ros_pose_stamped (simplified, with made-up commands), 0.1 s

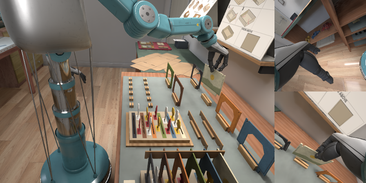R 595 -449 1029, 6 -3 -100, 86 -50 6, 0, tips 15 36 125, 21 50 125, 4 54 125. L 144 310 718, -1 0 -100, -100 0 1, 96, tips 15 12 123, 21 -106 124, 4 -106 125. Base. Camera -135 -883 1317, 50 72 -49, 84 -54 5
right_pose: {position: {x: 0.5949, y: -0.4485, z: 1.0286}, orientation: {x: 0.866, y: 0.500, z: 0.017, w: 0.027}}
right_gripper: {position: 0.0003}
right_thumb: {thumb_x: 0.0145, thumb_y: 0.0364, thumb_z: 0.1249}
right_index: {index_x: 0.0209, index_y: 0.0496, index_z: 0.1253}
right_middle: {middle_x: 0.0042, middle_y: 0.0539, middle_z: 0.1247}
left_pose: {position: {x: 0.1443, y: 0.3099, z: 0.7177}, orientation: {x: 0.707, y: -0.707, z: -0.004, w: 0.004}}
left_gripper: {position: 0.0960}
left_thumb: {thumb_x: 0.0152, thumb_y: 0.0120, thumb_z: 0.1231}
left_index: {index_x: 0.0212, index_y: -0.1057, index_z: 0.1242}
left_middle: {middle_x: 0.0041, middle_y: -0.1062, middle_z: 0.1253}
base: {forward: 0.0000, left: 0.0000, turn_left: 0.000}

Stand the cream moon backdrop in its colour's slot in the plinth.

right_pose: {position: {x: 0.5747, y: -0.4542, z: 1.0672}, orientation: {x: 0.869, y: 0.494, z: 0.012, w: 0.027}}
right_gripper: {position: 0.0000}
right_thumb: {thumb_x: 0.0161, thumb_y: 0.0417, thumb_z: 0.1236}
right_index: {index_x: 0.0210, index_y: 0.0506, index_z: 0.1253}
right_middle: {middle_x: 0.0043, middle_y: 0.0524, middle_z: 0.1240}
left_pose: {position: {x: 0.1444, y: 0.3097, z: 0.7176}, orientation: {x: 0.707, y: -0.707, z: -0.004, w: 0.004}}
base: {forward: -0.0001, left: 0.0002, turn_left: 0.000}
